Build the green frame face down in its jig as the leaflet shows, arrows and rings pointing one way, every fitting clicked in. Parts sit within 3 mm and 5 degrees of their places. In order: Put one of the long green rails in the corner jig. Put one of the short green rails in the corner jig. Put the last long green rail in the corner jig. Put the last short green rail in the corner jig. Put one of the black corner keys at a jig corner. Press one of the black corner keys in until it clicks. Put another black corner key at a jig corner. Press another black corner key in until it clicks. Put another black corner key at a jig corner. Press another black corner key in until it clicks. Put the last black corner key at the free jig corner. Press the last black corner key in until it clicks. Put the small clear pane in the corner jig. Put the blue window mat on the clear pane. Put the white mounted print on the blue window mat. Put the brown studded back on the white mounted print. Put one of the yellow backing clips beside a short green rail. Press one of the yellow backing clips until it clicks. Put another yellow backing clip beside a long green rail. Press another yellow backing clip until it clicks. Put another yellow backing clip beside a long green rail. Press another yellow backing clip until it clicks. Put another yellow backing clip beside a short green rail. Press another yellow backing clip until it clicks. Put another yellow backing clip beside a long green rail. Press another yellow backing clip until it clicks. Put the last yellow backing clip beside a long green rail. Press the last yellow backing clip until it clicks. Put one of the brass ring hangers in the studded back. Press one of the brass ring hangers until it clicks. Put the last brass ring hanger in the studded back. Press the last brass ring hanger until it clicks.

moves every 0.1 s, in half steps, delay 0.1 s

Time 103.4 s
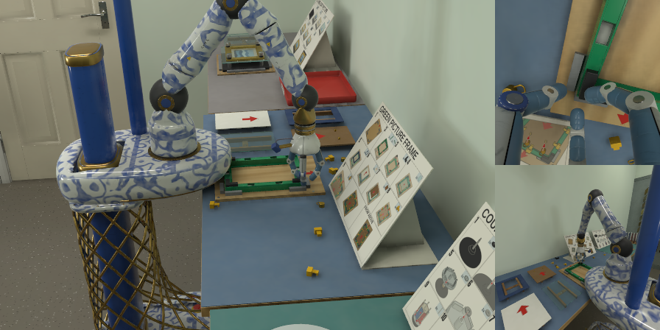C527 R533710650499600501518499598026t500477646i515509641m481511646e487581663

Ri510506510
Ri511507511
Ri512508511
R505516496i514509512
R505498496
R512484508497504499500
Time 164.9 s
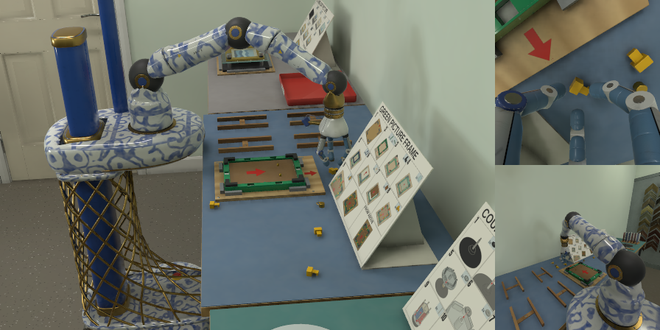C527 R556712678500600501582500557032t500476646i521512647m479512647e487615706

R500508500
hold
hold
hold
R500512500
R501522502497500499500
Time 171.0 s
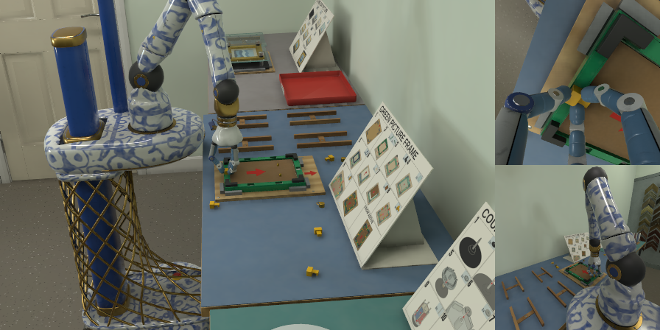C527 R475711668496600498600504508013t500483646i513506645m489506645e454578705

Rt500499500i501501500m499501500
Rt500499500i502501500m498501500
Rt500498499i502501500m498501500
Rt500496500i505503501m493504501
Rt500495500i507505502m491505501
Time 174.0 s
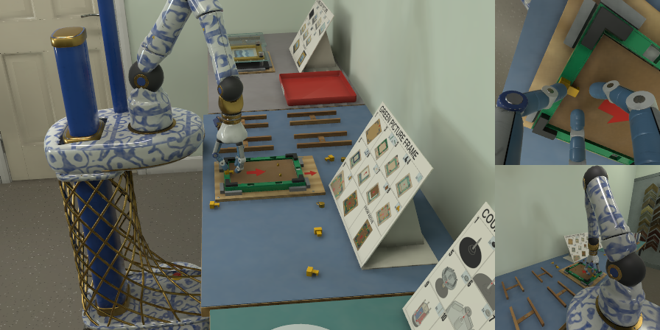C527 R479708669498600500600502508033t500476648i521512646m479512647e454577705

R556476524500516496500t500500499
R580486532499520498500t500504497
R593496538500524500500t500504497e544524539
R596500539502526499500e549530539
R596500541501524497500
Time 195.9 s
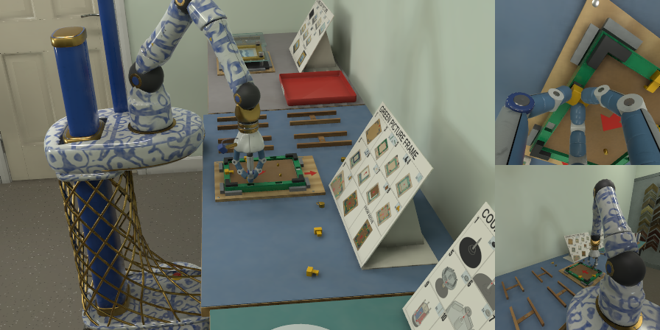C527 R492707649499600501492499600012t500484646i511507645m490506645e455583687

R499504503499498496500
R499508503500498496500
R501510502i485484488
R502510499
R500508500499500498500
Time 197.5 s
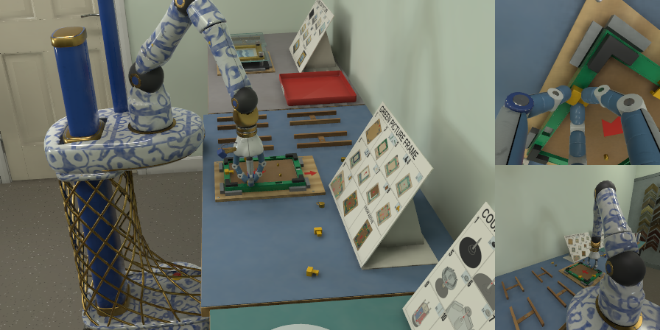C527 R492711650502600501491499600014t500483646i512507645m489506645e455584686

Rt500499500i502501500m499501500
Rt500498500i502501500m498501500
Rt500495500i505502500m494503500
R500500500t500495500i506503501m492504500
Rt500497500m494503501
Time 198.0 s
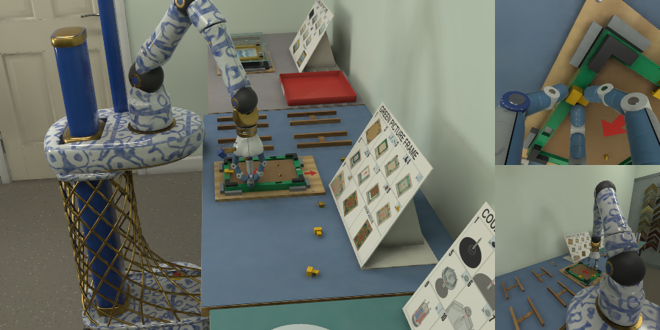C527 R492711650502600501491499600023t500478646i516509645m485509646e455584686

hold
R500498500i502501501
R500488500499500503500
R501478502498500505500
R500480506
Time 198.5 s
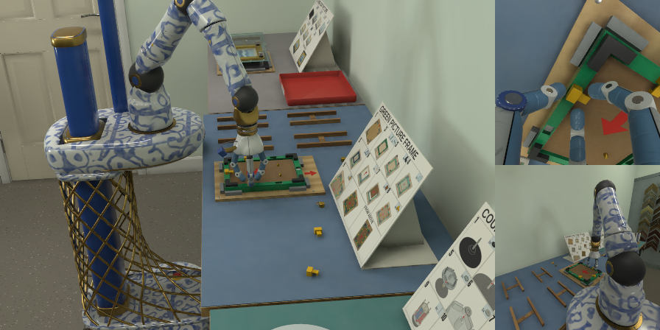C527 R492709650501600500491500600031t500476646i520512646m480512646e455583686

R500486511
R496494518
R495500525
R496508518
R498512507
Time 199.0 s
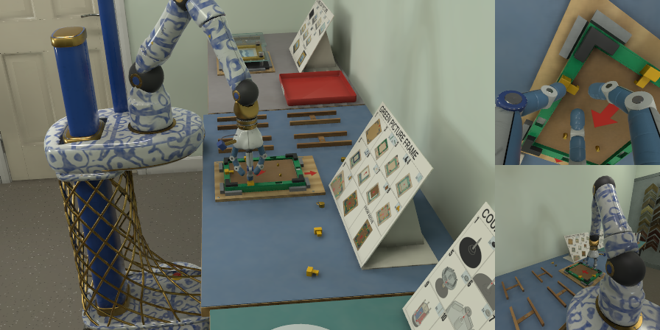C527 R492707654500600500491500600031t500476646i520512646m480512646e454581690

R500514500
R500512500
R500514500
R501518502t500499501
R499522503501500502500t500498502
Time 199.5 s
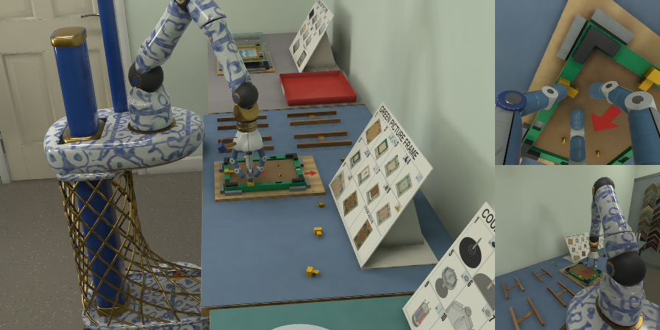C527 R492709654501600499492501600030t500478645i520512646m480512646e455582690

R500524504t500497503
Rt500496503
Rt500495504
Rt500494504
Rt500493505
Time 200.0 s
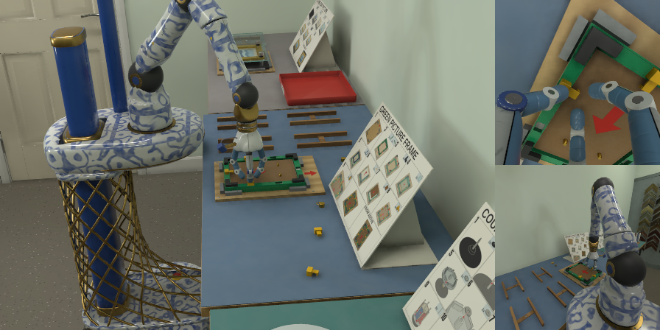C527 R492710653501600497492503600029t500480644i520512646m480512646e455582690

R500520504t500492505
R500508504
R500494504t500491505
R499478503
R499462498
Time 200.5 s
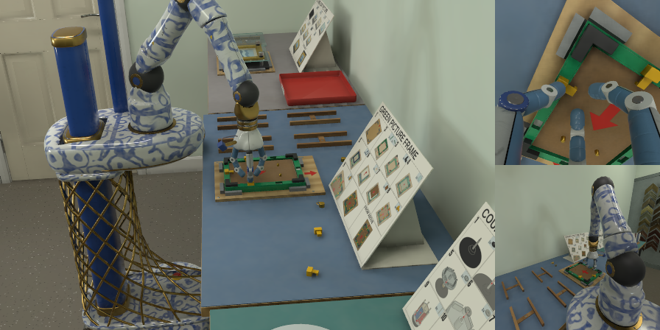C527 R492708654500600498492502600033t500473649i520512646m480512646e455581691

R498458501t500503498
R498464501t500505497
R500480500
hold
Rt500501499
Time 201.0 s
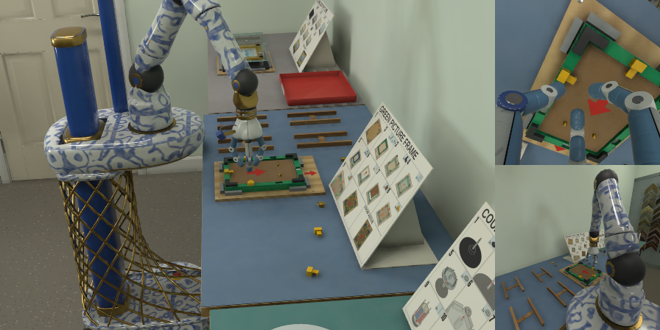C527 R492700654500600499491501600031t500476647i520512646m480511646e450578693

hold
hold
B502493500
B506481500
B511468500
B514457500
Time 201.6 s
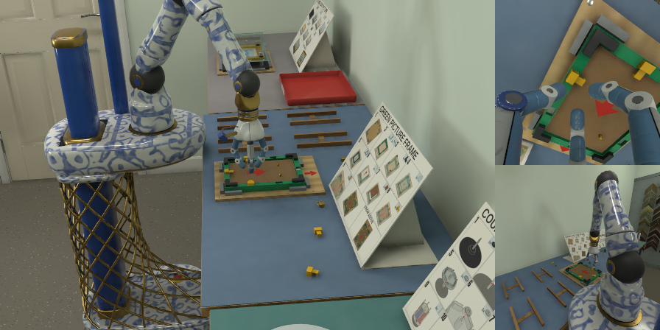C527 R494700649500600499491501600031t500476646i520512646m480511646e451578689

B516449500
B518444500
B519443500
B518445500
B515452500
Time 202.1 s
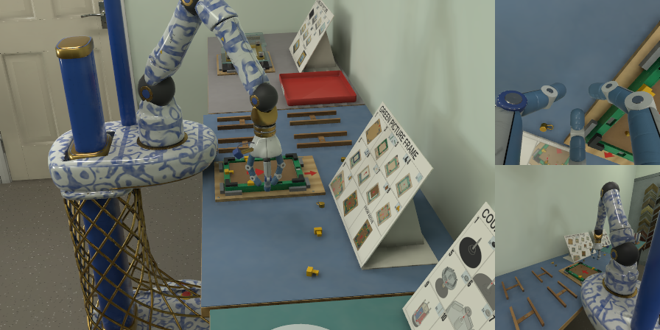C527 R506700621500600500491500600031t500476646i520512646m480511646e463578663

B513460500
B509472500
B505486500
hold
hold
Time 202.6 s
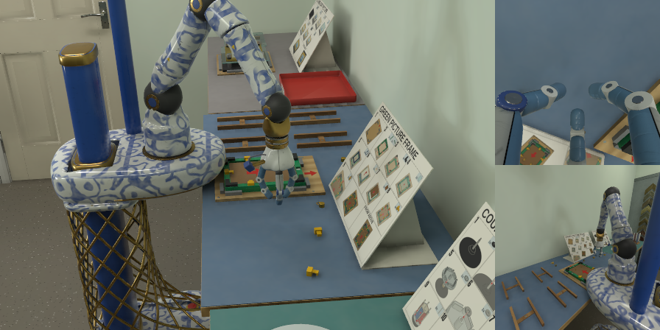C527 R512700607500600500491500600031t500476646i520512646m480511646e471578645

hold
R507500478500498500500
R513498459
R517500442500496500500
R521500430500496500500
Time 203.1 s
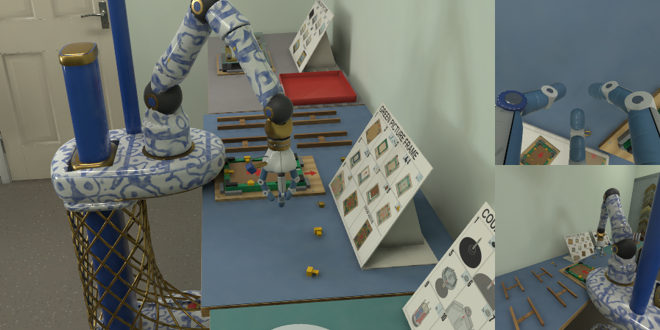C527 R514700601500600500490500600031t500476646i520512646m480511646e472579643

R525500418500494500500
R528500409500494500500
R530500403500494500500
R529500406499494498500
R529502406499494498500
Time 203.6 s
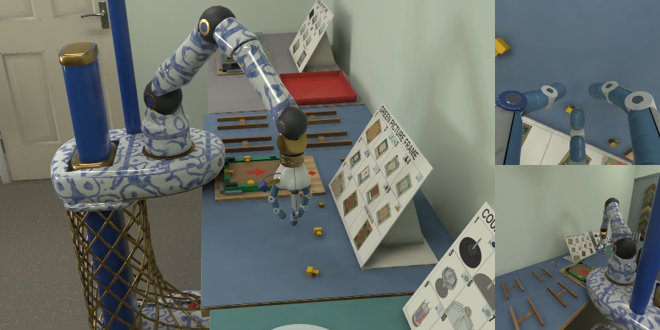C527 R521700577499600501485499599031t500476646i520512646m480511646e477589630

R529506406499494498500
R528516409499494498500
R526526416497494499500
R522536434497496499500
R517544453499496498500
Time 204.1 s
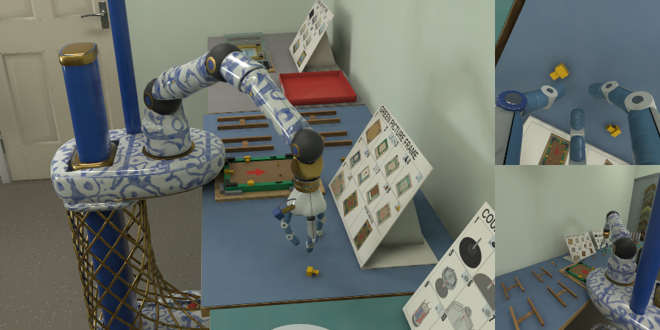C527 R529704553500600502479498598031t500476646i520512646m480511646e482608614

R509542473499496498500
R504536488
R503520497
hold
R500500500
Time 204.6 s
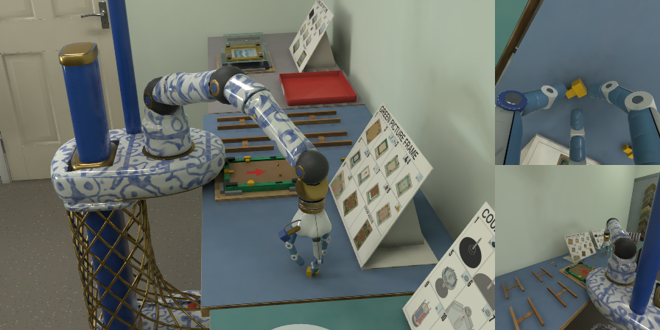C527 R531713548500600502477498597031t500476646i520512646m480511646e484621608

hold
R500502500
R500510500498500501500
R498520501496500501500
R498522501
R501518502
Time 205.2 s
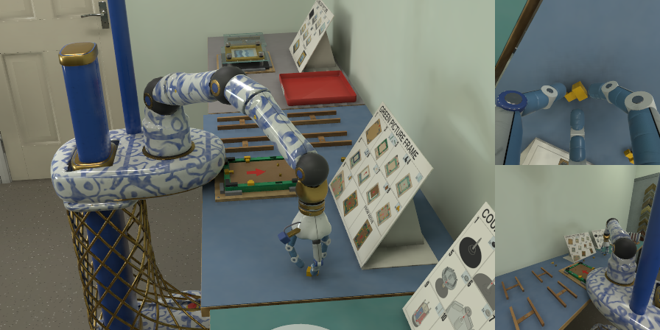C527 R530715548500600500477500597031t500476646i520512646m480511646e484621608

R503510501
hold
hold
hold
Rt500504500i496498500m504498500
hold
